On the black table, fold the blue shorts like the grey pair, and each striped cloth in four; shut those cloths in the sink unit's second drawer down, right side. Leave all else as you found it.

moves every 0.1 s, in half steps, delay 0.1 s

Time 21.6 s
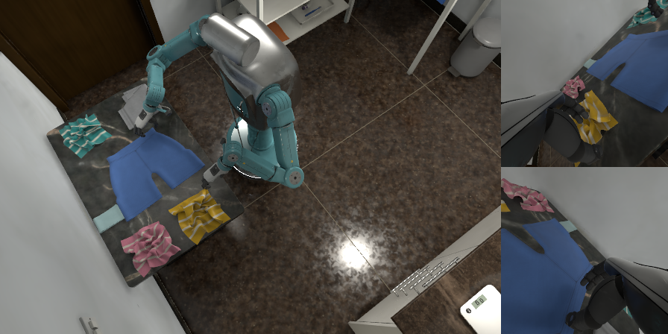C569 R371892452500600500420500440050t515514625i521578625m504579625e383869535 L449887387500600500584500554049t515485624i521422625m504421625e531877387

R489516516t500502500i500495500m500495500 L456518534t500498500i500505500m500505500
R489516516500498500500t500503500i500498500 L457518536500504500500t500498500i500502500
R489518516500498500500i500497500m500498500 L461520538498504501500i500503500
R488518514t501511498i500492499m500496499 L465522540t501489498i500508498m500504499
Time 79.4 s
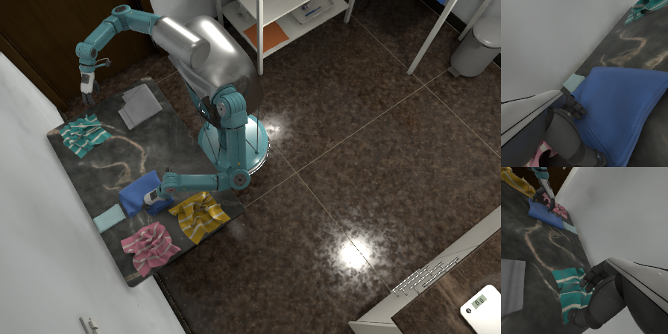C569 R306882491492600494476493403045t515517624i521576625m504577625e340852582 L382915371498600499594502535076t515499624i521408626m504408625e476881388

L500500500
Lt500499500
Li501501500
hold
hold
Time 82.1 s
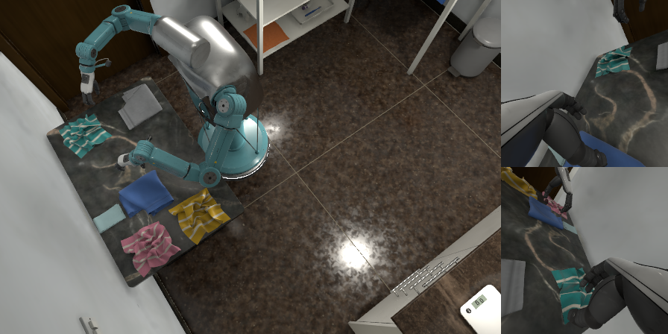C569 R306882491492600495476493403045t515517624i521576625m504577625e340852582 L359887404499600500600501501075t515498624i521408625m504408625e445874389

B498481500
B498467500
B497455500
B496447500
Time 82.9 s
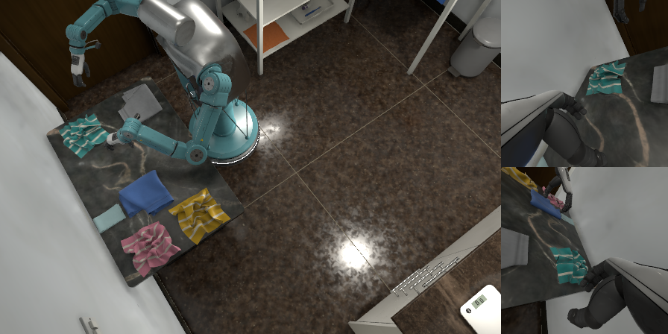C569 R289882519492600494476493403045t515517624i521576625m504577625e323852610 L342887432499600500600501501075t515498624i521408625m504408625e428874417

B497457500
B497469500
B498482500
hold
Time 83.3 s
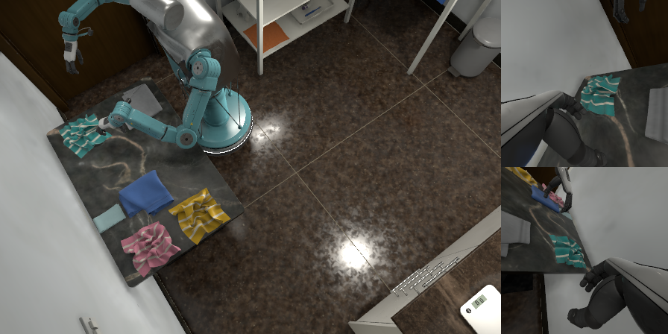C569 R278882536493600494476493403045t515517624i521576625m504577625e312852627 L332887449499600500600501501075t515498624i521408625m504408625e418874434

hold
R507500477502494499500t500501500i500499500m500499500 L494502499500498500500t500498500i500503500m500501500 B500500500
R514502456502490499500t500505500i500496500m500495500 L487502503500496500500t500493500i500508500m500507500
R515508445500488497500 L481504505500496500500t500487500i500513500m500512500
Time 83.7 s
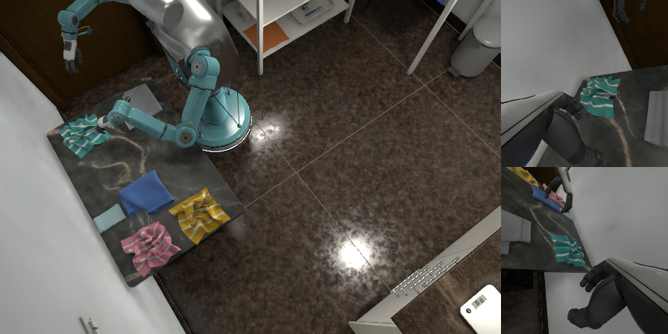C569 R278882535493600495478493403044t515517624i521576625m504577625e311853626 L331887450499600500600501502075t515498624i521408625m504408625e417874436

R516510436500486497500i500496500m500495500 L481508502500494500500t500488500i500513500m500512500
R519514430503482498500t500504500i500496500m500495500 L480512503500494503500t500489500i500513500m500512500
R521520426503480498500i500496500m500495500 L475516507500494503500t500490500i500511500m500512500
R521526420502478496500t500503500i500496500 L471520508500492500500t500491500i500504500m500506500
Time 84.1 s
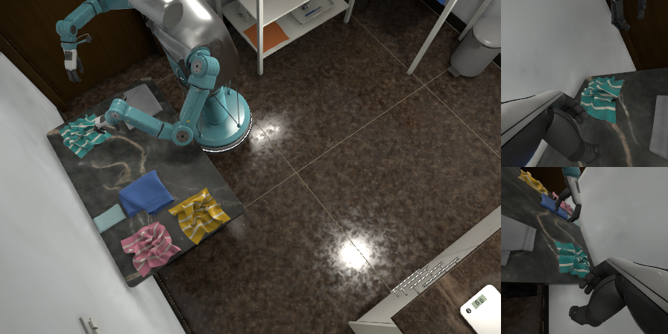C569 R282884522495600495489495401034t515522624i521572625m504571625e307858613 L327889451498600500600502506048t515485624i521423625m504421626e414875438

R520530416502478496500i500499500m500499500 L469524509500492500500t500498500i500504500m500505500
R519534417503478498500t501512497i500493498m500496498 L469528509500492503500t500497500
R519538420502478499500t500501500i500499500m500499500 L467530510500492503500i500502500
R516540426500480497500t500508498i500494499m500497499 L469532512500492500500t501488498i499507499m500505499
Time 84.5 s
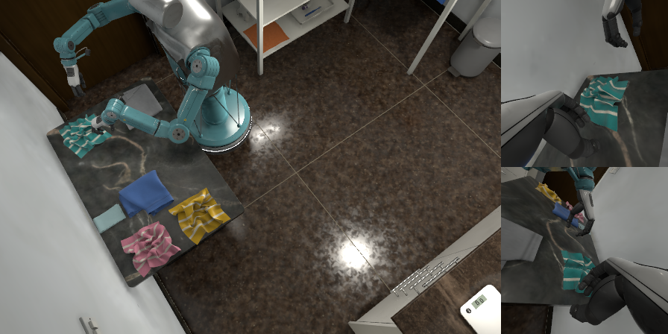C569 R286891504499600497505497400026t516527624i521568625m504567625e304863595 L320894453498600500599502512034t515479624i521430625m504429626e410876442

R512540435499484498500t499496501i500502501m500502501 L470532511500494500500t500499500i500501500m500501500
R510542444500486500500i500502501 L473534511498496501500t499500500i500499500
R509544453500490500500 L476534511498496501500t499504501
R506542459498492501500 L477534510500496500500m500499500
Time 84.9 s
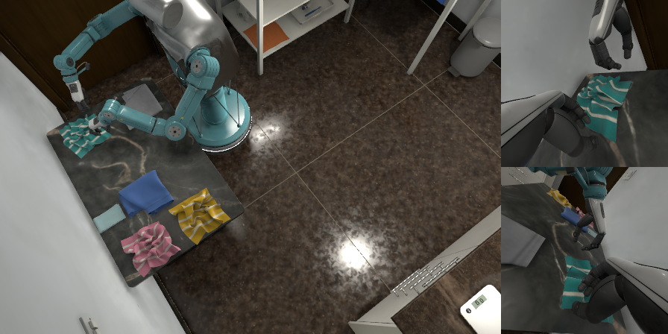C569 R289900490501600498519498402023t515529623i521566625m504566625e306865580 L313901456498600500599502516027t516474624i521433625m504432625e406878446

R504536466498492501500t500499501 L482530509
R502522480 L489518506
hold
hold
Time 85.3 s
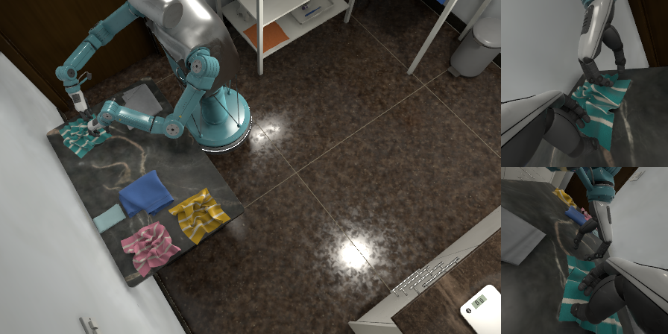C569 R290907483501600497524497403026t515527624i521567626m504567625e309867572 L310907457498600500598502518030t515476625i521431625m504431625e403879450

hold
R498506501 L500506500
R498512501 L498512501
R498518501 L497516502
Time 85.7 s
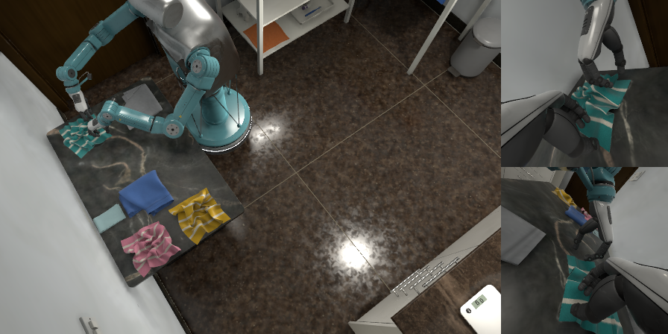C569 R290908483501600497524497403026t515527625i521567626m504567625e309867572 L310908457498600500598502518030t515476625i521431625m504431625e403879450

R500522503 L497520502
R500522503 L498522504
R500522503501500502500 L498522504501498502500
R501518502 L498520501
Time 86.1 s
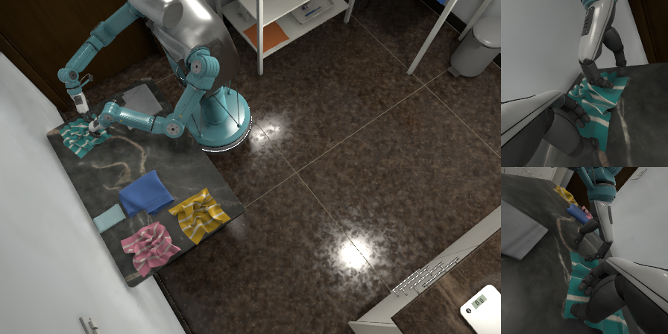C569 R290912483501600497524497403026t515527625i521567626m504567625e310869572 L309912458498600500598502518030t515476625i521431625m504431625e404881451

R501514502 L498514501
R500508500 L498508501
hold
hold
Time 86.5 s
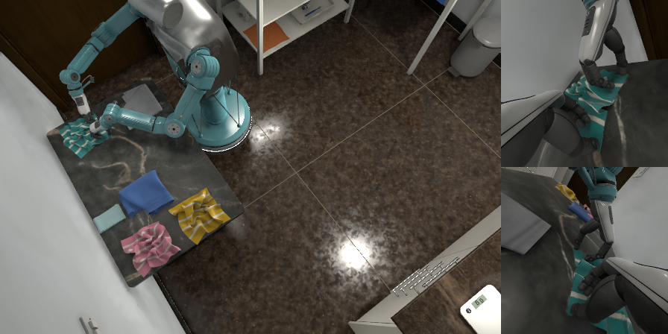C569 R290915484500600498524498403026t515527625i521567626m504567625e310870572 L309915458497600500598503519030t515476625i521431625m504431625e404882452

hold
R500502500
R500504500 L500504500
R500506500 L500506500
R500506500 L500508500
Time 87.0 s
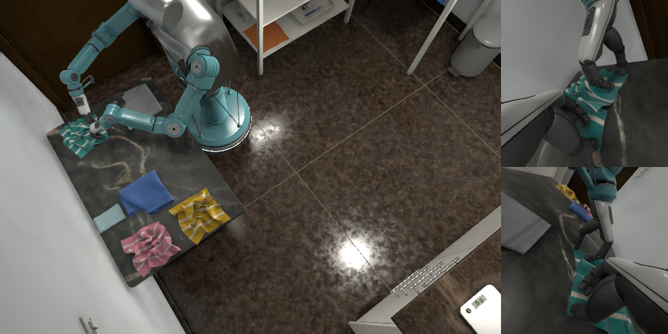C569 R290916484500600498524498403026t515527625i521567626m504567625e310870572 L309916458497600500598503519030t515476625i521431625m504431625e404882452

R500506500 L500508500
R500506500 L500508500
L500510500
R500508500
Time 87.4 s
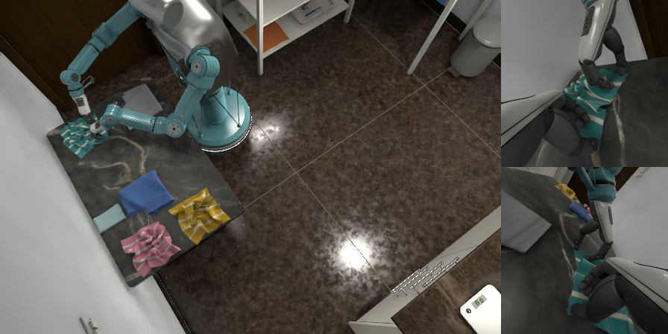C569 R290916484500600498524498403026t515527625i521567626m504567625e311870572 L308916459497600500598503519030t514476625i521431625m504431625e404882452

hold
hold
Rt501500499 Lt501500500
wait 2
Lt502499500
hold
Rt500503501i500495500m500495500 Lt501495500i500504500m500505500
hold
Ri500495500m500495500 L500508500m500505500
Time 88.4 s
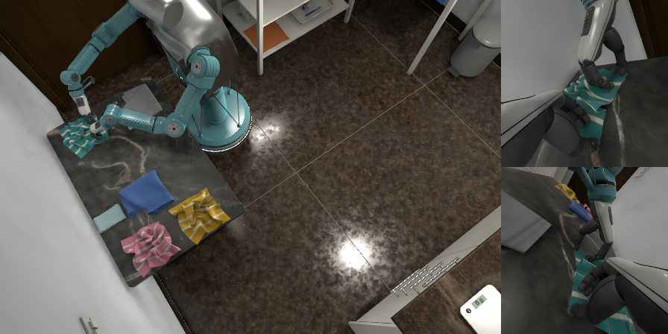C569 R290916483500600497524497403023t515527624i521565625m504565625e311870572 L308916459497600500598503519027t515475624i521432625m504433625e404882452

Rt500505500i500495500m500495500 Lt500495500i500504500m500505500
Rt500505500i500495500m500495500 Li500504500m500505500
Rt500505500i500495500m500495500 Lt500496500i500504500m500505500
Rt500505500i500494500m500495500 Lt501496500i500504500m500506500
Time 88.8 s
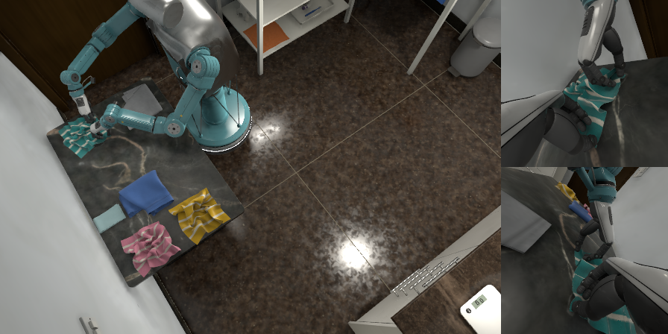C569 R290916484500600498524498403013t515532625i521559626m504559625e311870572 L308916459497600500598503519017t514470624i521437625m504439626e404882452

Rt500505500i500494500m500495500 Lt501496500i500504500m500505500
Rt500505500i500494500m500495500 L502510499t501496500i500504500m500506500
Rt500505500i500494500m500495500 Lt500496500i500504500m500506500
Rt500505500i500494499m500495500 Lt500496500i500504500m500506500
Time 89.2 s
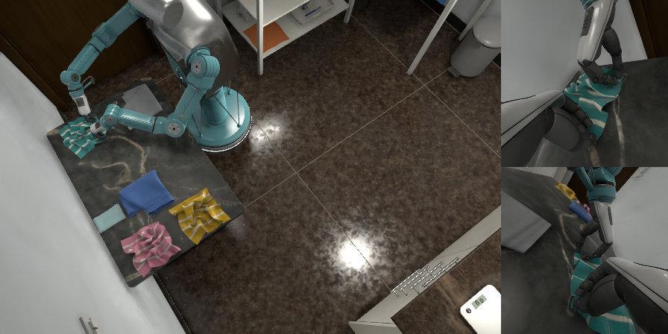C569 R290916483500600497524497403001t515537625i521553626m504553625e311870572 L308916459497600500598503519007t515466624i521442625m504445626e404882452

Rt500506500i500494499m500495500 L502510499499500498500t500495500i500504500m500506500
Ri500497499m500497500 Lt501495500i500504500m500505500
Rt502517494i499487495m500495497 Lt500495500i500504500
Rt504530486i497478490m501490494 Lt500494499i500504500m500501499
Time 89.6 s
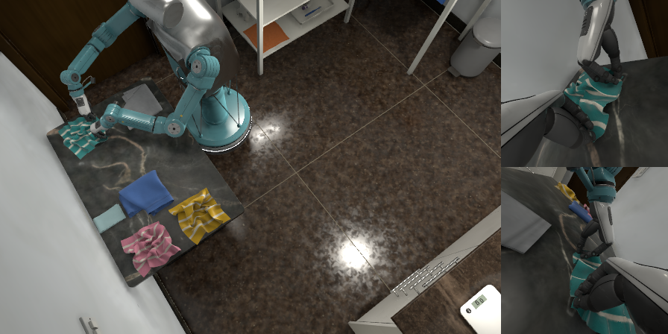C569 R290916483500600497524497403000t515538626i522552626m504550626e311870572 L308916459497600499598503519000t515463625i521447625m504451626e404882452

Rt505540478i495472485m501486492 L502510499t500495500i500504500
Lt500498499i500505499
Lt500490497m500505498
Lt502477490i498513494m501510496
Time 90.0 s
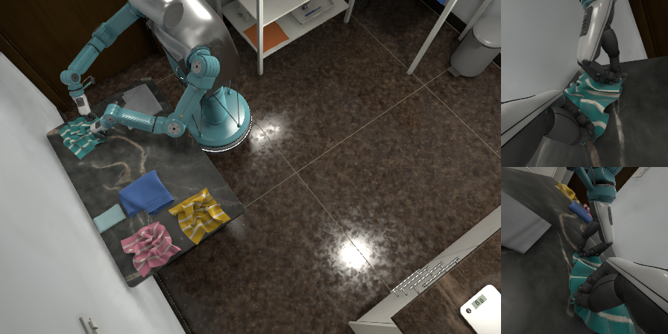C569 R290916483500600497524497403000t513543624i522547625m505549626e311870572 L309916459497600499598503519000t515461625i521451625m504450626e404882452

Rm501487492 Lt504464482i497520489m501514493
Lt505462479i498522487m502515492
R498508501
hold
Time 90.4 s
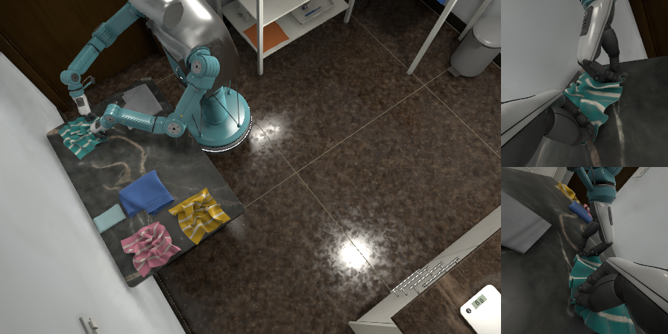C569 R290916484500600497524497403000t513543624i522547625m503546624e311870572 L308916459497600499598503519000t516460625i521453624m504451626e404882452

Li498520488
Li498521488
hold
L500510497
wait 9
R500496503499502498500 L502494496500502500500
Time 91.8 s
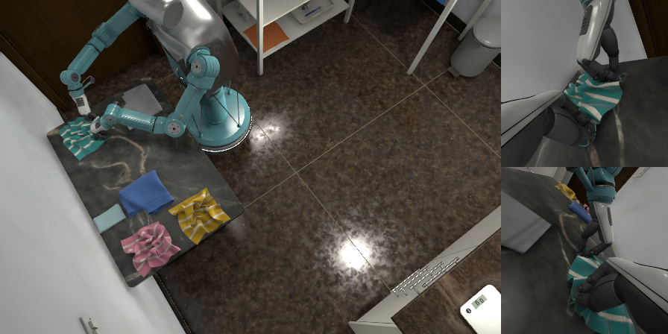C569 R290916483500600497524497403000t513544624i522547625m503545624e311870572 L308917459497600499598503519000t516458624i521451625m504455625e404882453

R500480503498504497500 L504478495500504503500
R500466503496504498500t507533481 L505462494499504506500
R500458503496504498500t507531482i496479488 L508456494498506504500
R500456503496506498500 L509454493499506506500
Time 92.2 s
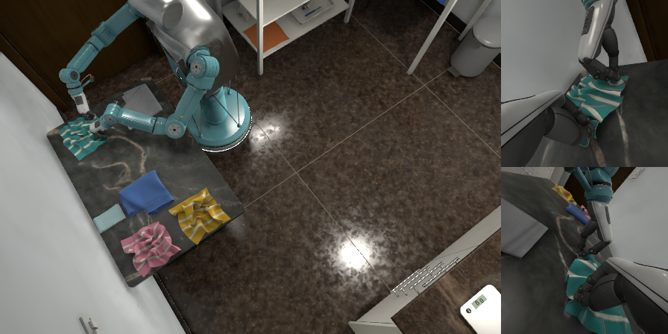C569 R290912484501600496522496402000t513548622i521544624m503546624e310870574 L309912458495600499598505517000t515457624i521451625m504455624e405882451

R500454503493508498500 L508450491501506507500
R501448504489508499500 L513446487499508508500
R502444506489510499500 L516442485499510511500
R503438508486510498500t503495502i500506502m501504501 L520440480500510513500
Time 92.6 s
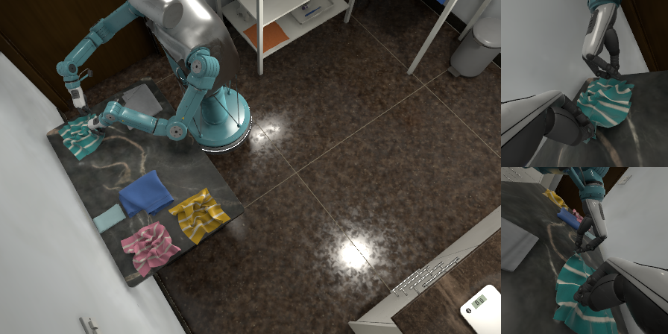C569 R290901484502599490516490402000t512548622i521544624m503546624e308868578 L311901456490599499599510511000t515457624i521451625m504455624e407879447

R503434508486510498500t502495502 L521436478501512514500
R503434508485510497500i501505502 L522432480499512516500
R502432506485510497500t502503498i500497499m500500499 L521432481499510516500
R503432508484510499500t501500499i501498499m499500500 L519432485499508516500
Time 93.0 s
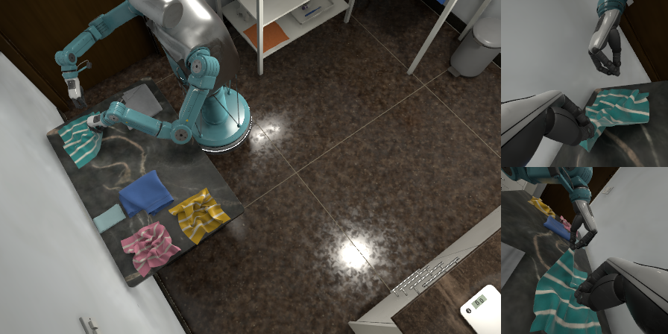C569 R291887486502598479508479403000t513546623i522550626m504550625e307867583 L315887452479598500598521503000t515457624i521451625m504455624e413877440

R505432506484508499500t500497500i500501500m499502501 L519434488499508516500
R505436506484506499500t500497500 L515436491501506514500
R504438505484506499500i501503501m500502501 L514438492501504514500
R504444505486506498500t500499500i501502501 L512444493500504513500
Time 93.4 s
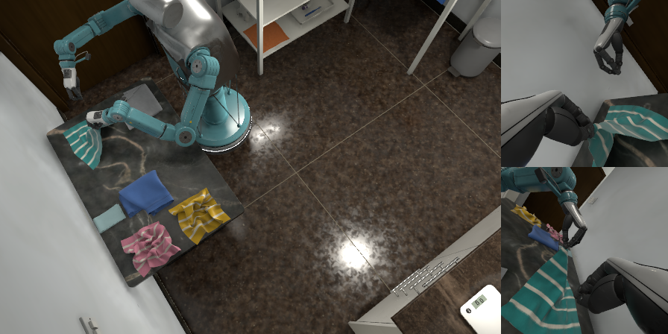C569 R292872487501595468502468405000t512545623i522548625m503550625e305865587 L319872449467595501594533498000t515457624i521451625m504455624e417874436

R504448505487504500500t501500500 L511448494500504513500
R504452502487504500500m500499500 L509452495501504512500
R504456502490504500500e495488509 L509458498500504510500
R502460503492504499500 L508462497500504510500
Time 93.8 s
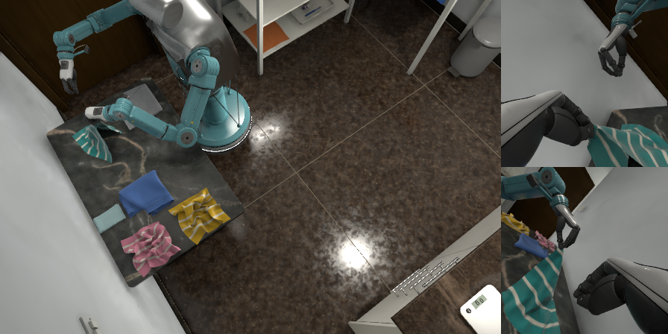C569 R293861487499591458498458409000t512544622i523549625m503552626e305864589 L321860448458591503591542495000t515457624i521451625m504455624e418871433

R502466503492504499500 L506466498502502509500
R501480502 L504478499
Rt500501500
R500500500
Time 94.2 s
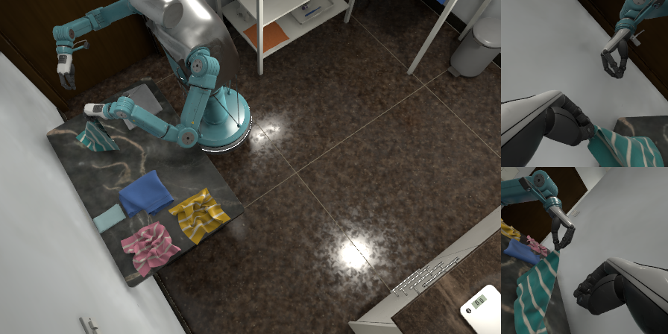C569 R293853487499589454496454411000t512544622i523550626m503551626e304862590 L322853447453588504588547494000t515457624i521451625m504455624e418870432

Rt501501500
Rt501500500
hold
hold
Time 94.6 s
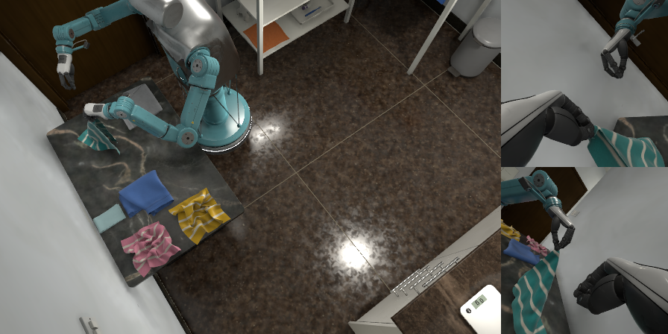C569 R293853487499589454496454411000t513545622i523550626m503551626e304862590 L322853447453588504588547494000t515457624i521451625m504455624e418870432

hold
Rm501499499
hold
hold
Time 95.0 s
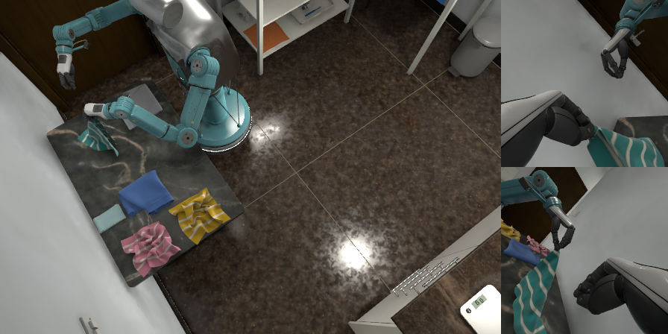C569 R293853487499589454496454411000t513544622i523550626m503551626e304862590 L322853447453588504588547494000t515457624i521451625m504455624e418870432

Rt500501500i500499500
hold
hold
hold
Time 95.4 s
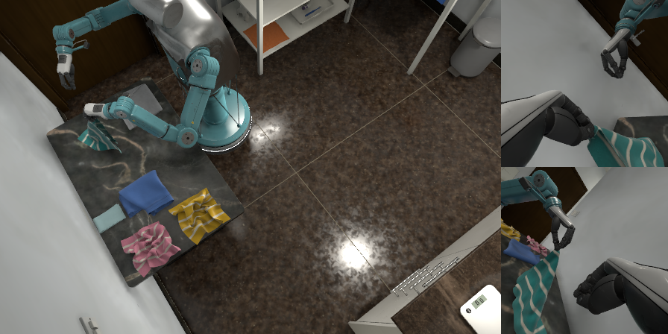C569 R293853487499589454496454411000t513544623i523549625m503551626e304862590 L322853447453588504588547494000t515457624i521451625m504455624e418870432

hold
hold
hold
hold
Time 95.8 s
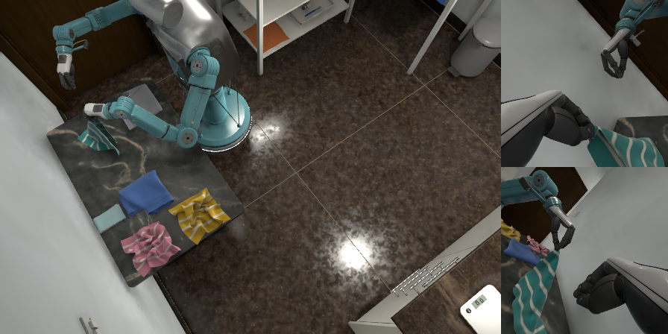C569 R293853487499589454496454411000t513544623i523549625m503551626e304862590 L322853447453588504588547494000t515457624i521451625m504455624e418870432

hold
hold
hold
hold
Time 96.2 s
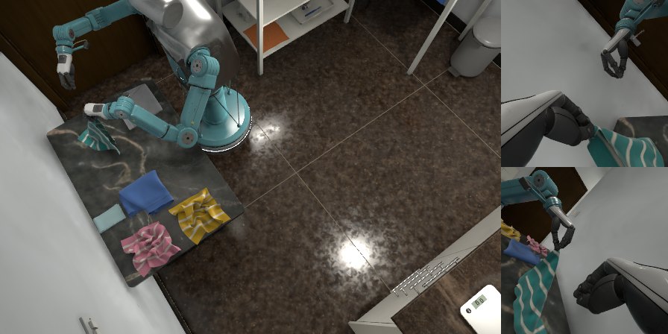C569 R293853487499589454496454411000t513544623i523549625m503551626e304862590 L322853447453588504588547494000t515457624i521451625m504455624e418870432

hold
hold
R505508506503502500500 L497488510
R510518513507506499500t500496500i501505501m500503500 L496474518
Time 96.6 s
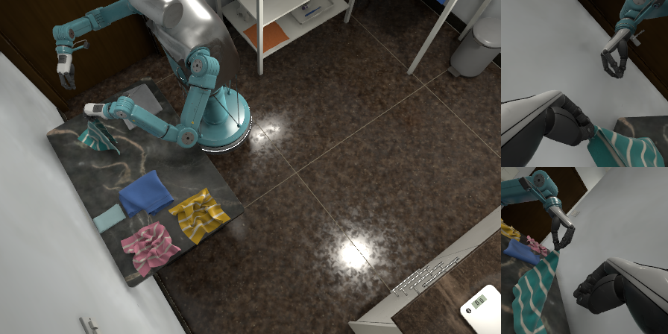C569 R293853487499589454496454411000t513544623i523549625m503551626e304862590 L322853447453588504588547494000t515457624i521451625m504455624e418870432

R512522516510506500500t500485501i501515502m500513501 L495472519498502501500
R514524515511506501500t500476501i502525502m499517501 L495478514
R517526509512508499500t501478501i500523501m500517500 L495488506
R519530505512510499500i499516499m500512499 L494498499
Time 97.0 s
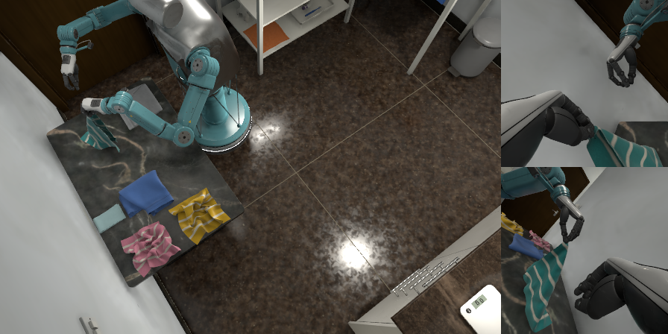C569 R295858491496591460492459409013t513533624i524560628m503562626e304862592 L321848451453588504588547493000t515457624i521451625m504455624e415867432

R520534502512510499500t501495500i498506498m501507499 L493510485
R521538501514510499500 L492520473
R523540500514512499500t501500500i499500499 L492528463
R523538500513512497500 L491534459
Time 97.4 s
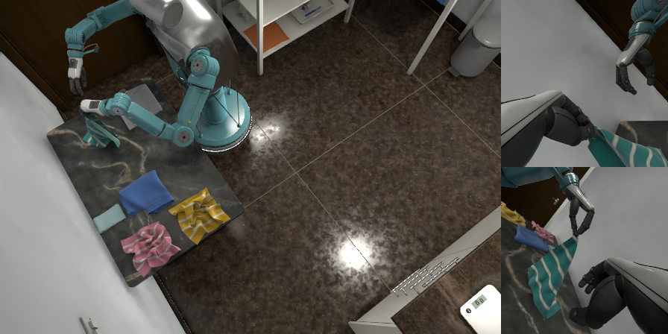C569 R300865492495595469485468406039t514520624i523574626m504574625e305864592 L320850448453588504588547493000t515457624i521451625m504455624e415867432

R520536497512512496500 L491536459
R519532492510510497500t501501501i499499500m500499500 L491536459
R520530487510510497500 L491536459
R519528482510510497500 L491536459
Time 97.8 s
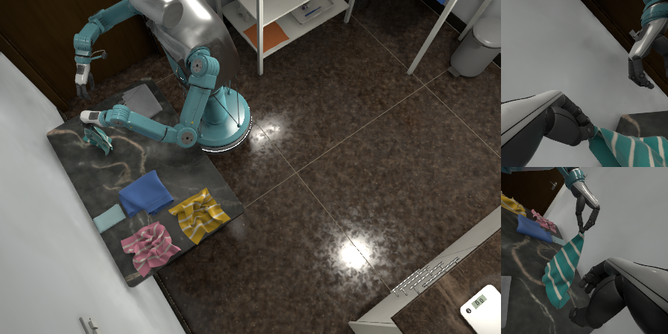C569 R304873491495597478476477406039t514520624i522574626m504574625e306866589 L318857439453588504588547493000t515457624i521451625m504455624e418870432

R516526482510510497500 L490536457
R516524482509510498500 L491536456
R515522483509510498500 L492532458
R513520485506508498500 L494528459
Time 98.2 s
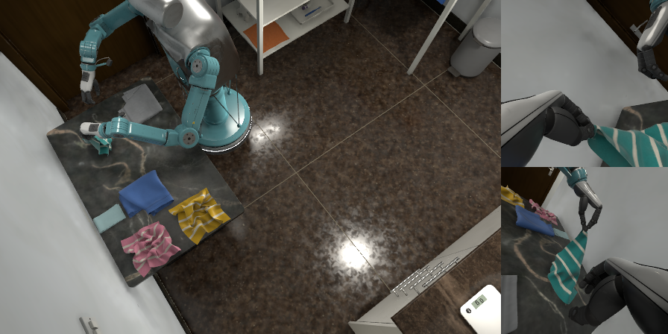C569 R308879488495599485468485406038t515521625i521573626m504573625e307868582 L315865430453588504588547493000t515457624i521451625m504455624e420871432

R512518486506508498500 L492524461
R510518487506508498500 L493522462
R509516485504506499500 L496520465
R507514487504506499500 L495518468
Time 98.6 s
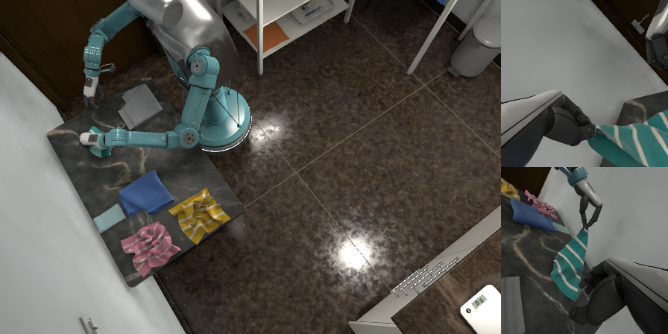C569 R311883485496599491462490408038t515521625i521573626m504573625e309869577 L314871421453588504588547493000t515457624i521451625m504455624e420871432

R507512489503506498500 L495516471
R507510489503506498500 L495514471
R507510489504504499500 L495512474
R504508492503504500500 L497510477
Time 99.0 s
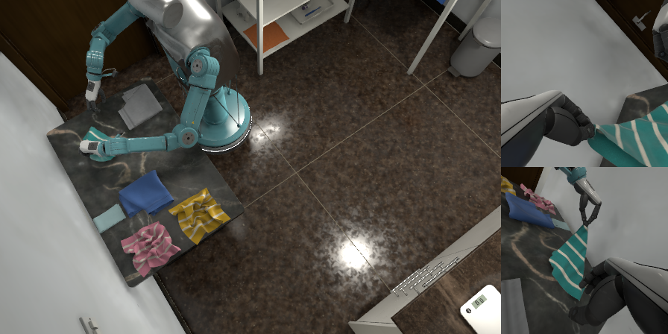C569 R312886482497600494458493410038t515521625i521573626m504573625e310870573 L313875415453588504588547493000t515457624i521451625m504455624e418870432

R502504496502504499500 L497506487
R502502499 L499502496
hold
hold
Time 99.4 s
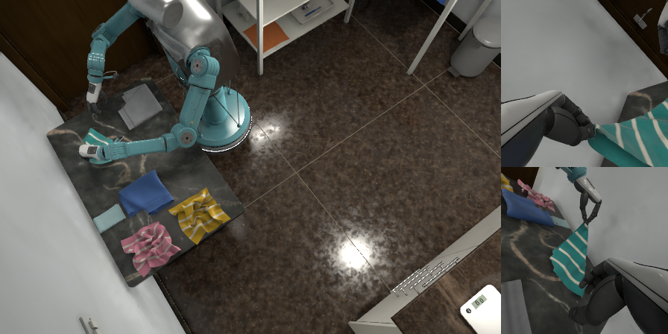C569 R313887481498600495456495411038t515521625i521573626m504573625e311870571 L312876412453588504588547493000t515457624i521451625m504455624e417869432

hold
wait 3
R512510486492502503500
R528520471486506508500
R538528460481510512500
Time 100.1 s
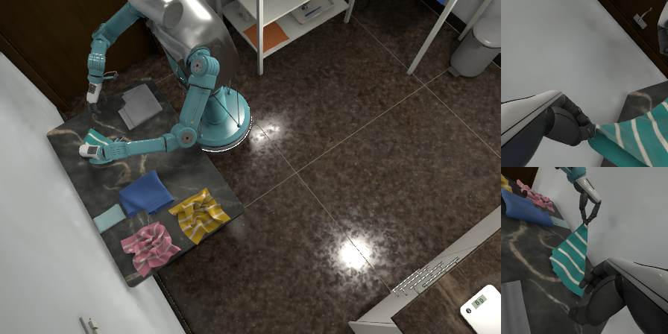C569 R314888480497600493455492411038t515521625i521573626m504573625e312871571 L312876412453588504588547493000t515457624i521451625m504455624e417869432

R541534455477510513500
R543542454474510515500
R543546454472512517500e546546487
R541548458472512517500e547542492
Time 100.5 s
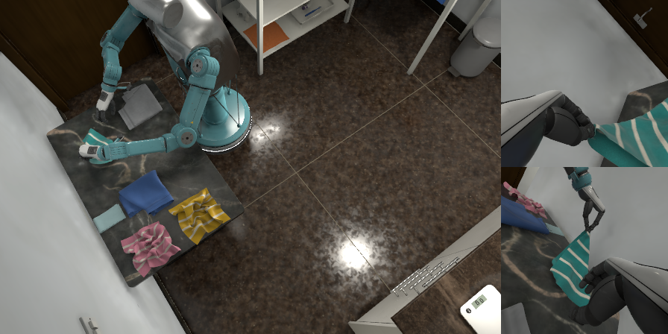C569 R322895470486597478450474417038t515521625i521573626m504573625e319880567 L312876412453588504588547493000t515457624i521451625m504455624e417869432

R533548464475510514500
R526542472480508513500
R518534478484506512500
R510520487491502507500
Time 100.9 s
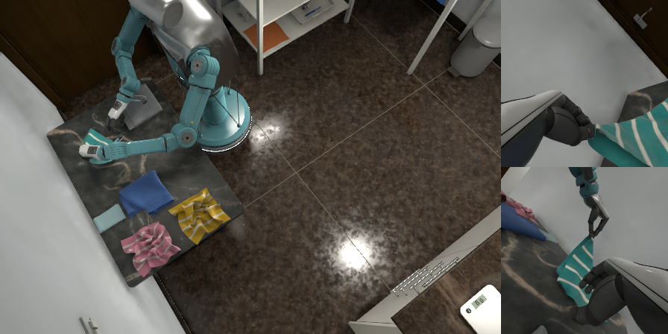C569 R329905462474589463448455427038t515521625i521573626m504573625e329888565 L312876412453588503588547493000t515457624i521451625m504455624e417869432

hold
hold
hold
hold
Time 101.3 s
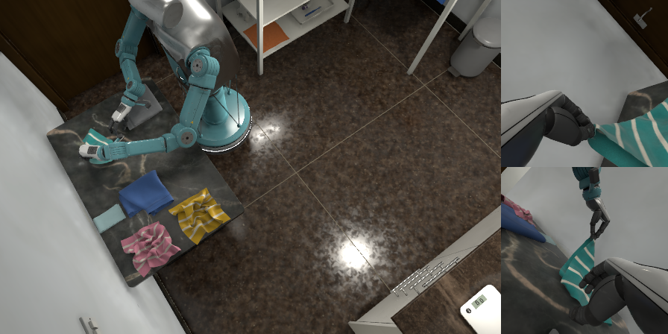C569 R330907460471587460449450430038t515521625i521573626m504573625e332890565 L312876412453588504588547493000t515457624i521451625m504455624e417869432

R498494507496504501500t500498500i500501500m500502500 L499482506500498500500
R497488515491506502500t500494500i500506500m500506500 L499464511500494500500
R496486521491506502500 L498456514500494500500
R496486521491508502500 L495456514500494500500
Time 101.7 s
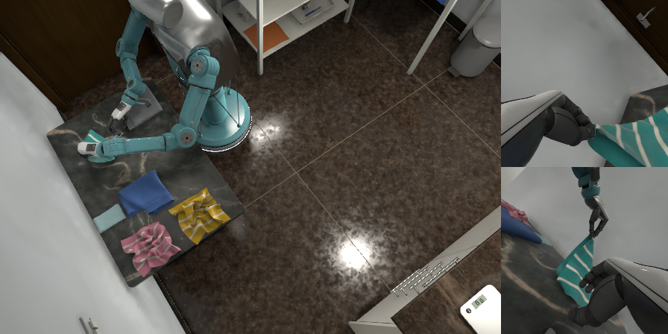C569 R330905462469585457448447433044t515518625i521576626m504576625e332891567 L312871413453588502588547496000t515457624i521451625m504455624e417868432

R495488519490508500500 L497456515500494500500
R496488518490508500500 L496454518500492500500
R496486521488508501500 L496452518500492500500
R494486522488510501500 L496454521500492500500
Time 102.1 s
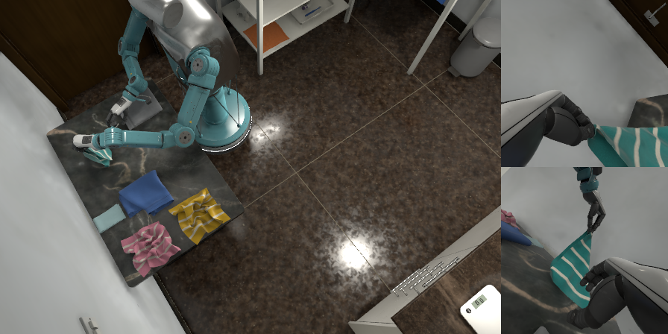C569 R329903466466581453444442441049t515515625i521579626m504579625e333893571 L311861416453588500588547500000t515457624i521451625m504455624e416865431

R493486523488510501500 L496454524500490500500
R493486523486512501500e502508519 L494454525500490500500
R492486526482516496500 L492456529498488501500
R491488527479520493500 L493456533498484501500
